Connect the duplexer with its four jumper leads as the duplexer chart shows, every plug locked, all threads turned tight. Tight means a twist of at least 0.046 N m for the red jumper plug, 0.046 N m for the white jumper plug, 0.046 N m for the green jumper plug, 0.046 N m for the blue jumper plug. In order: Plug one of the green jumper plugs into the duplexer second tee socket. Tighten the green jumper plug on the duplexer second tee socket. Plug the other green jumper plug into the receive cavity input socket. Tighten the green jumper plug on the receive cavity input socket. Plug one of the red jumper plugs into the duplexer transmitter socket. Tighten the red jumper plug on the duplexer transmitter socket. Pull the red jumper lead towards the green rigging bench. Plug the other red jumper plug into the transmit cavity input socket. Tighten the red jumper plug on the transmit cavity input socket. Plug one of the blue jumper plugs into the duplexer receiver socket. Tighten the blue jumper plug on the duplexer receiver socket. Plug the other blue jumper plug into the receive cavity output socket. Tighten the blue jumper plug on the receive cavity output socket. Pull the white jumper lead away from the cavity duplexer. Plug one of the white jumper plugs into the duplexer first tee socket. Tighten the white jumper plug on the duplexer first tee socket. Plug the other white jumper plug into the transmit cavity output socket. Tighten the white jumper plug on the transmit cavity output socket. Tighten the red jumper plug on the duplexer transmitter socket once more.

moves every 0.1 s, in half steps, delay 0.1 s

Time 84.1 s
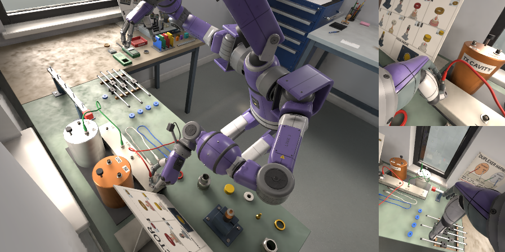C546 R466600453508599489418500443096t515488623i521606624m504606625r487607622e504600526 L487666340431572496494500600002t518466607i518443608m507455563r490457556e575626319

Lt501486492i503513491
Lt500490495i502510494
Lt500494498i499507496m500500499
hold
Lt501493497
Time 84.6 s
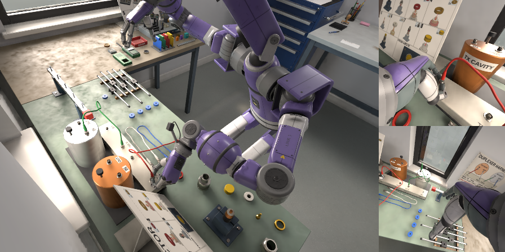C546 R467600453508599489418500443096t515488623i521606624m504606625r487607622e504600526 L489666340433574496494500600002t518466606i519443607m507455562r490457556e575626319

Lt501491496i502509495
Lt501489495i502511493m500500501
Lt501488494i503512492
Lt501486493i503513491
Lt501485492i503515490
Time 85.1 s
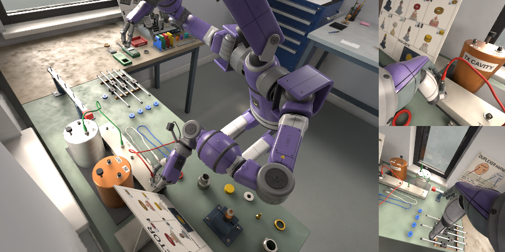C546 R467600453508599489418500443096t515488623i521606624m504606625r487607622e504600526 L489666340433574496494500600002t518466606i518443607m507455562r490457556e575626319

hold
L500502500502500500500t500490495i502510493m500499499r500499499
L500504500t500495498i500506496m500499497r500499498
L500506500502500500500t500498499i500503498m500499498
L500508500i501504498m500501500r499500500
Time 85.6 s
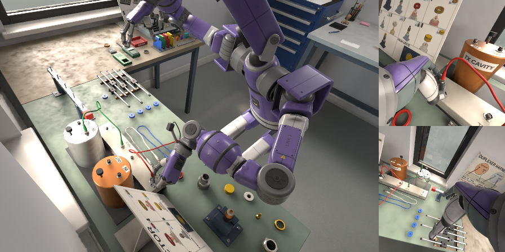C546 R467600453508599489418500443096t515488623i521606624m504606625r487607622e504600526 L489667340433574496494499600003t518466606i519443607m507454561r490456554e575626319

L500508500r500500501
L500508500
Lt499497499m500500501
L498506498
hold
